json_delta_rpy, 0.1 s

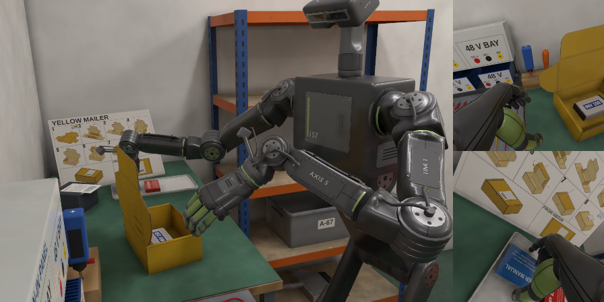R 446 -698 26, 0 0 -100, -21 -98 0, 54, tips 15 0 125, 15 95 126, 6 44 74, -10 40 66, -21 39 59. L 490 27 172, 6 -47 -88, -100 3 -8, 63, tips 14 -8 124, 21 -86 125, 4 -86 125, -13 -87 121, -27 -89 109. Base. Camera 877 761 556, -50 -82 -27, -85 52 -3

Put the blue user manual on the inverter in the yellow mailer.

{"right": {"position": {"x": -0.3, "y": 0.2, "z": -0.7}, "grip": 0.51, "thumb": {"thumb_x": 0.2, "thumb_y": 5.7, "thumb_z": 0.8}, "index": {"index_x": -0.1, "index_y": -6.2, "index_z": 0.9}, "middle": {"middle_x": 0.1, "middle_y": 0.1, "middle_z": -2.2}, "ring": {"ring_x": -0.1, "ring_y": 0.0, "ring_z": -2.4}}}
